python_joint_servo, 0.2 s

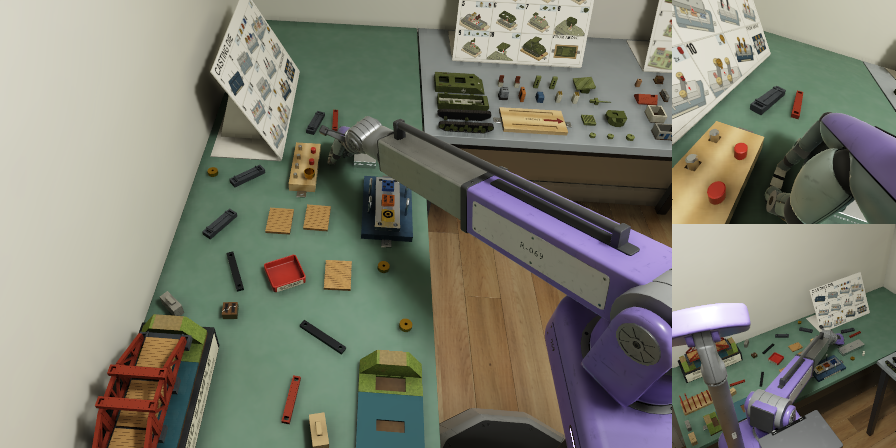R joints 54 74 240 -17 -32 61, 543 -677 20, 40 -4 -91, -9 -100 0, 4, tips 15 32 121, 16 65 123, 6 36 85, -9 31 77, -18 32 69. Torso joints 702. Base. Camera 473 401 975, 3 -66 -75, -100 -7 2
arm.servo_j([0.937, 1.284, 0.240, -0.304, -0.564, 1.063])
arm.gripper.move(0.004)
arm.move_thumb(0.015, 0.032, 0.121)
arm.move_index(0.016, 0.065, 0.123)
arm.move_middle(0.006, 0.036, 0.085)
arm.move_ring(-0.009, 0.031, 0.077)
arm.move_little(-0.018, 0.032, 0.069)
torso.move(0.702)
base.move(0.000, 0.000, 0.000)

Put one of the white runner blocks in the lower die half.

arm.servo_j([0.935, 1.299, 0.236, -0.299, -0.579, 1.058])
arm.gripper.move(0.000)
arm.move_thumb(0.016, 0.039, 0.119)
arm.move_index(0.017, 0.057, 0.121)
arm.move_middle(0.006, 0.034, 0.081)
arm.move_ring(-0.009, 0.030, 0.073)
arm.move_little(-0.016, 0.031, 0.065)
